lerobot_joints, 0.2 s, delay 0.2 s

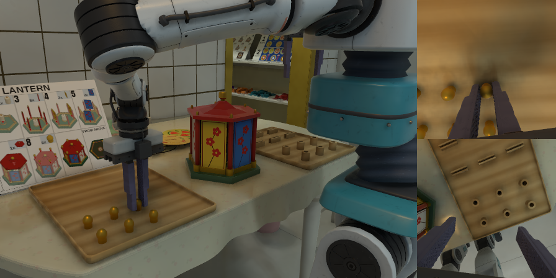R joints 117 67 -104 121 -75 95 -92, 368 -289 289, 0 0 -100, -56 -83 0, 100. L joints 67 66 -94 102 75 -68 40, 410 355 25, 0 0 -100, 0 -100 0, 20. Torso joints 393. Base. Camera -203 745 391, 67 -69 -28, -71 -70 1
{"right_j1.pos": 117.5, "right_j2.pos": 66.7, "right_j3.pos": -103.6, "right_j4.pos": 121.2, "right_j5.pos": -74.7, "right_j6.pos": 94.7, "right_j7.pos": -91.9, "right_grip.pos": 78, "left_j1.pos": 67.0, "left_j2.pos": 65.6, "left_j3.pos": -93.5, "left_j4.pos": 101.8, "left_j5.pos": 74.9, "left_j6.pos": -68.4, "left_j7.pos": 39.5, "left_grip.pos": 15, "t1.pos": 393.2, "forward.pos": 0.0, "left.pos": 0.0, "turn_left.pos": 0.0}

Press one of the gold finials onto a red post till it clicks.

{"right_j1.pos": 117.5, "right_j2.pos": 66.8, "right_j3.pos": -103.6, "right_j4.pos": 121.2, "right_j5.pos": -74.7, "right_j6.pos": 94.7, "right_j7.pos": -91.9, "right_grip.pos": 78, "left_j1.pos": 69.4, "left_j2.pos": 67.3, "left_j3.pos": -91.7, "left_j4.pos": 104.6, "left_j5.pos": 76.6, "left_j6.pos": -72.2, "left_j7.pos": 39.7, "left_grip.pos": 0, "t1.pos": 393.2, "forward.pos": 0.0, "left.pos": 0.0, "turn_left.pos": 0.0}
